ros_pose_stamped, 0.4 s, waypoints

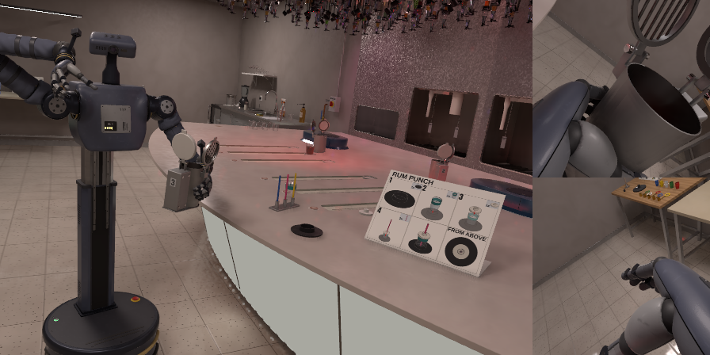R 449 -236 487, 70 43 -56, 48 -87 -7, 96, tips 15 -12 123, 21 106 124, 4 106 125, -13 107 122, -28 104 102. L 579 96 168, 25 -93 -28, -96 -28 6, 79, tips 15 7 123, 21 -86 125, 4 -88 126, -12 -89 122, -28 -87 109. Base. Camera 1884 -647 584, -74 63 -23, 62 78 10
right_pose: {position: {x: 0.4488, y: -0.2362, z: 0.4867}, orientation: {x: -0.860, y: -0.206, z: -0.445, w: 0.145}}
right_gripper: {position: 0.0960}
right_thumb: {thumb_x: 0.0149, thumb_y: -0.0120, thumb_z: 0.1231}
right_index: {index_x: 0.0211, index_y: 0.1056, index_z: 0.1242}
right_middle: {middle_x: 0.0039, middle_y: 0.1063, middle_z: 0.1253}
right_ring: {ring_x: -0.0125, ring_y: 0.1067, ring_z: 0.1216}
right_little: {little_x: -0.0281, little_y: 0.1044, little_z: 0.1022}
left_pose: {position: {x: 0.5794, y: 0.0956, z: 0.1684}, orientation: {x: 0.650, y: -0.466, z: 0.467, w: 0.378}}
left_gripper: {position: 0.0785}
left_thumb: {thumb_x: 0.0146, thumb_y: 0.0065, thumb_z: 0.1230}
left_index: {index_x: 0.0208, index_y: -0.0861, index_z: 0.1254}
left_middle: {middle_x: 0.0041, middle_y: -0.0880, middle_z: 0.1263}
left_ring: {ring_x: -0.0124, ring_y: -0.0893, ring_z: 0.1220}
left_little: {little_x: -0.0277, little_y: -0.0871, little_z: 0.1093}
base: {forward: 0.0000, left: 0.0000, turn_left: 0.000}

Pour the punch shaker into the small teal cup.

right_pose: {position: {x: 0.4474, y: -0.2365, z: 0.4872}, orientation: {x: -0.859, y: -0.206, z: -0.445, w: 0.145}}
left_pose: {position: {x: 0.5992, y: 0.1867, z: 0.2062}, orientation: {x: 0.684, y: -0.399, z: 0.487, w: 0.368}}
left_gripper: {position: 0.0640}
left_thumb: {thumb_x: 0.0136, thumb_y: -0.0204, thumb_z: 0.1240}
left_index: {index_x: 0.0200, index_y: -0.0596, index_z: 0.1222}
left_middle: {middle_x: 0.0045, middle_y: -0.0748, middle_z: 0.1244}
left_ring: {ring_x: -0.0114, ring_y: -0.0821, ring_z: 0.1220}
left_little: {little_x: -0.0256, little_y: -0.0818, little_z: 0.1104}
base: {forward: -0.0001, left: 0.0000, turn_left: 0.000}
